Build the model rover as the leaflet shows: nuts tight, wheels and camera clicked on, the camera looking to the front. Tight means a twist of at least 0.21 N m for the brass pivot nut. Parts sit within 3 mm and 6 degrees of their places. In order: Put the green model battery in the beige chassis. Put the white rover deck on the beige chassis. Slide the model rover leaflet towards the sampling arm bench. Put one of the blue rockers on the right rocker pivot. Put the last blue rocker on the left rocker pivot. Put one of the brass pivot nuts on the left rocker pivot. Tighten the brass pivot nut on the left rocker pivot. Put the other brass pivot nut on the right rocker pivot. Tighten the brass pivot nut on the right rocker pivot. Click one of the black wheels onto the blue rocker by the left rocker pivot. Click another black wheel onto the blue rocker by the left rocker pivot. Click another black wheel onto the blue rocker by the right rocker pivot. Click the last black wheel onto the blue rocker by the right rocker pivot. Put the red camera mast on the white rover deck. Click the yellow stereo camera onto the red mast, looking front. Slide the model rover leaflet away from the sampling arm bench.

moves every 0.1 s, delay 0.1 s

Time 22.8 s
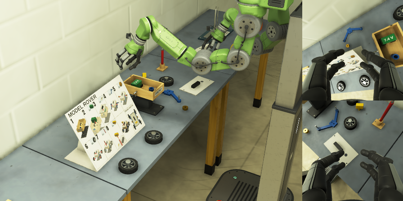C532 R580781833447583482476505597039t518472647i518528647m482528647r482472646e647742775 L464743721450586510571534562040t518529646i518472646m482472646r482528646e558726695

R473540456494466512500 L484503447522471512500
R473539458494468514500 L484509449523473512500
R478537465494473514500 L485512454521476511500
R484532475495479512500 L488512461519480510500
R492525487497487508500 L491509471515486508500
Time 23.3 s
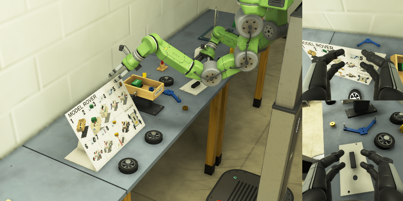C532 R567802810452567443425502566039t518472647i518528647m482528647r482472646e639745783 L454746693429569512524509597040t518529646i518472646m482472646r482528646e568737682

R497518495499494504500 L494506479511490506500
R500509499 L498503489
R501503500
Re500509500 L502499499500500500500
R501500500500500500500e501508499 Le499499500
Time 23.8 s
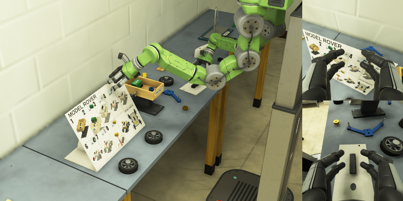C532 R566807809452564440422500562039t518472647i518528647m482528647r482472646e638745786 L452748688424564512515500599040t518529646i518472646m482472646r482528646e570738680

R501499500
hold
hold
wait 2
L501500500
R502499500 L501500501
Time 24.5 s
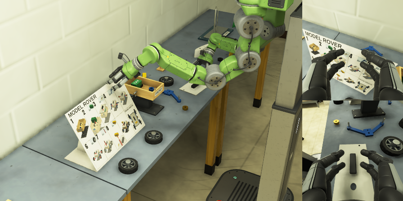C532 R566807809453564440422500562039t518472647i518528647m482528647r482472646e638747785 L452748688424564512515500599040t518529646i518472646m482472646r482528646e570738680

hold
hold
hold
R499507498
R498516498
R499519498
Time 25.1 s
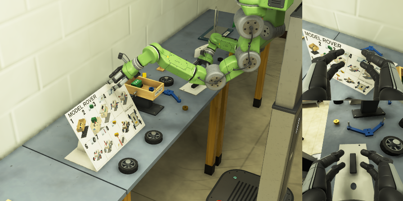C532 R566808809453564440422500562039t518472647i518528647m482528647r482472646e638747785 L452748688424564512515500599040t518529646i518472646m482472646r482528646e570738680

R500517500
R501513500
R501509500
R502505499
hold
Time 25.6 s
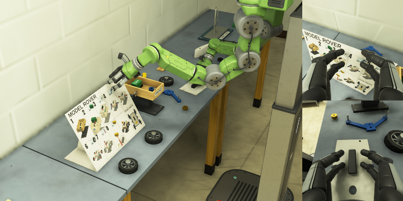C532 R565816809453564440422500562039t518472647i518528647m482528647r482472646e636748787 L452748688424564512515500599040t518529646i518472646m482472646r482528646e570738680

hold
hold
Rt500503500i500497500m500497500r500502500
Rt500509500i500492500m500492500r500508500
Rt500512500i500488500m500488500r500511500
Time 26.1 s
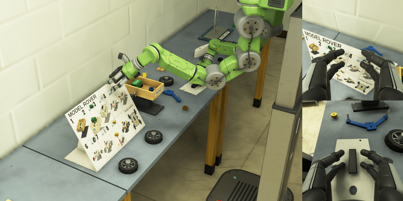C532 R565817809452564440422500562037t518474647i518526647m482527647r482473646e636748787 L452748688424564512515500599040t518529646i518472646m482472646r482528646e570738680

Rt500510500i500489500m500488500r500511500
Ri500495500m500495500r500504500
Ri500496500m500495500
Rt500504498i500494497m500493497r500507497
Rt500511495i500484493m500483493r500517493
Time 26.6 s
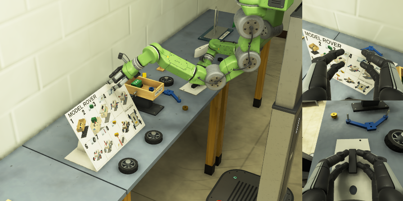C532 R565817809452564440422500562013t518485647i518515647m482518647r482482647e636748787 L452748688424564512515500599040t518529646i518472646m482472646r482528646e570738680

Rt500517492i500477488m500474487r500526488
Rt500514493i500480490m500473487r500527488
Rt500508496i500489494m500477489r500523490
Rt500500499i500499499m500487495r500513495
Rt500493502i500509503m500497499r500503499
R501498500
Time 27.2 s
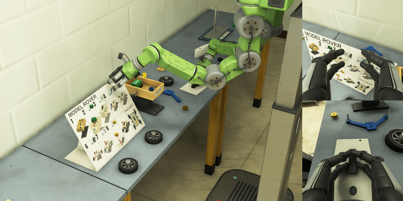C532 R565817809453564440422500562000t518492643i518505642m482516646r482483646e636748787 L452748688424564512515500599040t518529646i518472646m482472646r482528646e570738680

R500488499500501500500i500507503
R497477497501504499500t500505498i500493498m500486495r500514495
R488465490503513496500t500514494i500481491m500476489r500524490
R478457481504523494500t500516492i500478488m500472486r500528486
R469454474504529494500t500511495i500484491r500527487
